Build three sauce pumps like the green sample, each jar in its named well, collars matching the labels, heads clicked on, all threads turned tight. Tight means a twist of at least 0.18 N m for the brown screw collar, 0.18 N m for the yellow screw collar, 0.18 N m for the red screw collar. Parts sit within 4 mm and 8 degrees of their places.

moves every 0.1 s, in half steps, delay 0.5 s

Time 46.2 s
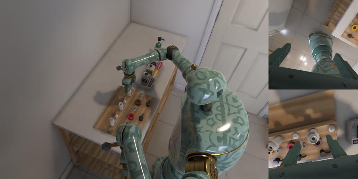C551 R497789490500600500538500593049e564730517 L498724340500600499515501599110e522675273

hold
R502498501500500500480
hold
hold
hold
R500494500
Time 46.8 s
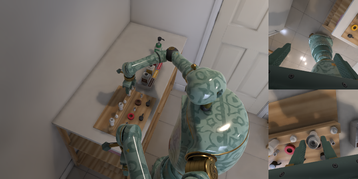C551 R497794490500600500538500593039e564732516 L498724340500600499515501599110e522675273

R500472500500500500495
R501442498
R501414498
R502400504
R511402528
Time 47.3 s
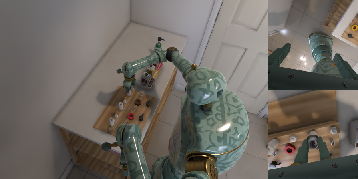C551 R497794490500600500538500593023e564732516 L498724340500600499515501599110e522675273

R522416554
R533440577
R539460591
R542474598
R544480599500500500500
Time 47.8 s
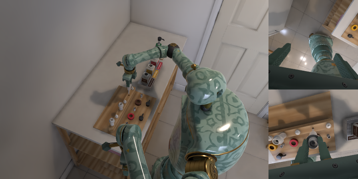C551 R498774492500600500538500593023e565724518 L498724340500600499515501599110e522675273

R545484600
R548482600
R550482597
R554482595
R557484594
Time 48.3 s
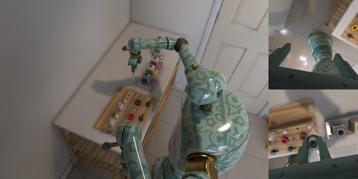C551 R506763513500600500538500593023e576717521 L498724340500600499515501599110e522675273

R560484594
R559484591
R563482589
R565482588
R567486587
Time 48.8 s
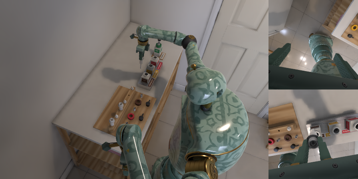C551 R519759538500600499538501593023e588713522 L498724340500600499515501599110e522675273

R567496587
R565514580
R549548561
R530580540
R513596520
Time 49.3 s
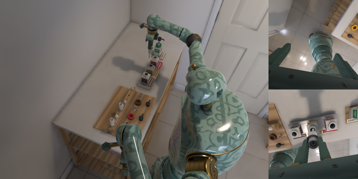C551 R535755562500600499538501593023e594710522 L498724340500600499515501599110e522675273

R504596505
R500578500502502501500
R501556498
R501528498
hold
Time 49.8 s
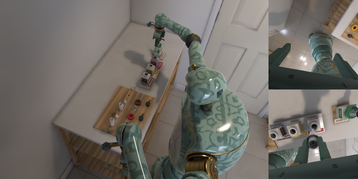C551 R548766578500600499538501593023e594711522 L498724340500600499515501599110e522675273

hold
hold
R498502499
R497508498
R497524498
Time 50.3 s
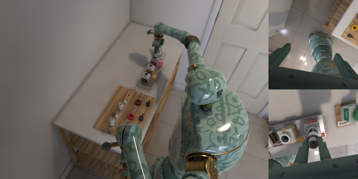C551 R549781578500600500538500592023e592713522 L498724340500600499515501599110e522675273

R500538500
R500548500
R500548500
R500536500
R503520500
R501508498
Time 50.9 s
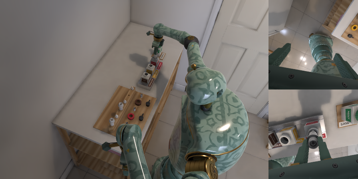C551 R548784578500600500538500592023e592714522 L498724340500600499515501599110e522675273

hold
R500500500
hold
R500498500500500500516
hold
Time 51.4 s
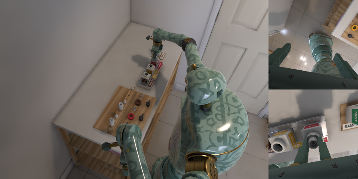C551 R548794578500600500538500592023e589717522 L498724340500600499515501599110e522675273

hold
hold
R501494498
R500470497
R496444489
R481436461
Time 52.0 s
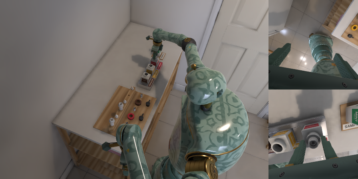C551 R548794578500600500538500592039e589717522 L498724340500600499515501599110e522675273

R464444431
R452466410
R448484399
R446498395
R444502394
R444502394
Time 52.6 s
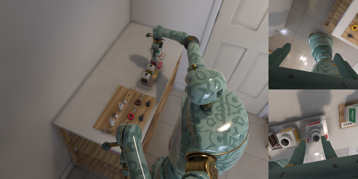C551 R546785574500600500538500592039e593713522 L498724340500600499515501599110e522675273

R443502396
R443504396
R446504395
R446502395
R444502397e444532501
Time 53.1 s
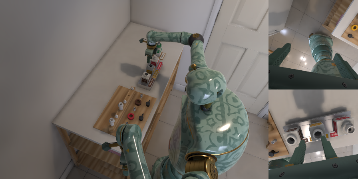C551 R533780550500600501538499592039e597709521 L498724340500600499515501599110e522675273

R444502397498500499500e437530498
R443500396
R446502395
R444502397
R446502398
